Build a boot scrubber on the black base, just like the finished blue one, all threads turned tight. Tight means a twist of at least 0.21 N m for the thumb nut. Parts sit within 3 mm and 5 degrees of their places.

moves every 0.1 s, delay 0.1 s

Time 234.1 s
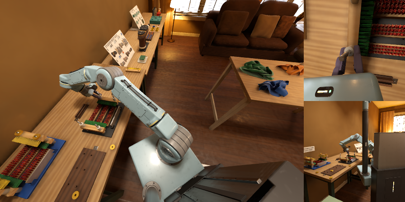C554 R404647364555583505507501400018e450579340

R500500500500500500510
hold
hold
hold
hold
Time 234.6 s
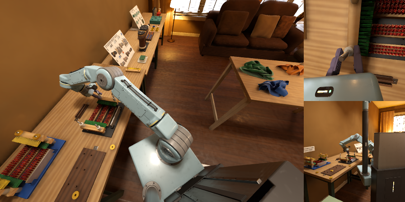C554 R404647364555583505507501400029e450579340

hold
R500494498
R500485497e503492498
R500469497e504485495
R502457501500501501540e506478492
R508458510500503504540e514476499
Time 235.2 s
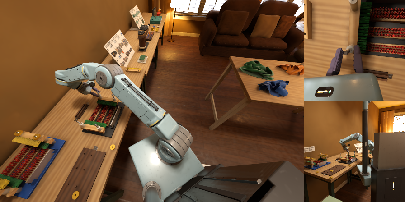C554 R404639363555583505507501400029e451575338

R515470522500505508540e525478512
R522495533500507512540e536485527
R526516539500509515540e544494537
R528527542500510516540
R528529542501510516540
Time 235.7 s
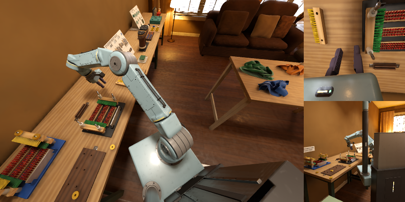C554 R415632379537593499494502400034e467566348

R527530541502510516531
R527530541502510516500
R526528540503510515500e544512528
R523525536503509513500
R517519526502506510500
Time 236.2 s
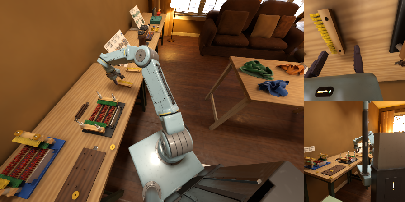C554 R429648401509600499475501403071e491570365

R510511515502503506500
R504504507501502503500
hold
R501500501
hold
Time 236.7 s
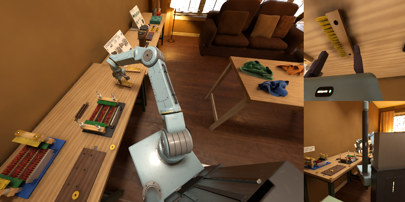C554 R433652407501600500470500405071e500573369

hold
hold
R500505501
R501511503
R501520505
R501525505501500500500
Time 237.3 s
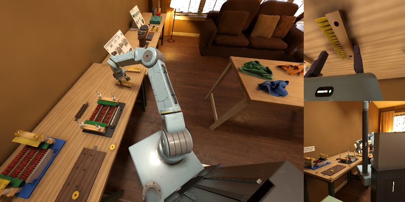C554 R434656408501600500470501404071e499575370

R500523503
R500518501
R501511504
R502504506
R502501504
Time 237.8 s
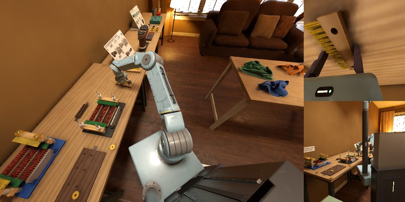C554 R434665410501600501470501404071e498581372

hold
hold
R500500500500500500460
R500500500500500500460
R500500500500500500460
R500500500500500500460
